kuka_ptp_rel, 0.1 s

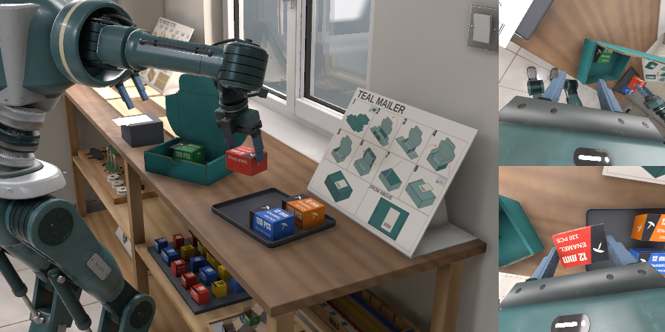R joints 72 79 -94 124 61 -67 58, 389 -341 130, 26 -5 -96, -11 -99 2, 85. L joints 84 48 -98 99 105 -55 46, 473 123 175, 2 -51 -86, 5 -86 51, 58. Torso joints 398. Base. Camera -821 -1225 669, 76 55 -36, 58 -81 -1

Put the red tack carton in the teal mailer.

R: PTP_REL {A1 2.04, A2 -3.77, A3 -1.91, A4 -0.36, A5 -0.34, A6 -0.55, A7 1.08}
R: GRIP(83.9)
L: PTP_REL {A1 0.07, A2 0.02, A3 0.04, A4 0.01, A5 0.06, A6 -0.08, A7 0.00}
